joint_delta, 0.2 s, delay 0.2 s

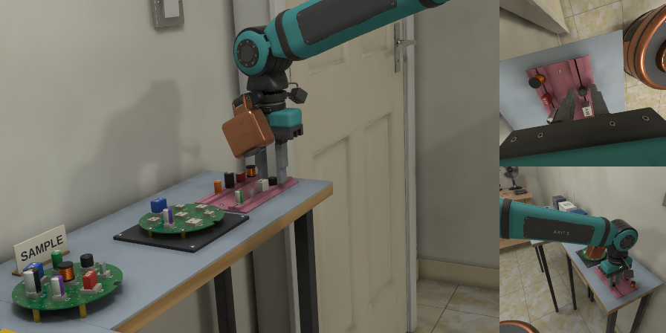R joints 15 1 107 0 71 -100, 637 -152 27, 0 0 -100, -100 8 0, 28. Camera 151 875 342, 44 -86 -25, -89 -44 -7

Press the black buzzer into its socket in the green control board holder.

R501501501500498499472
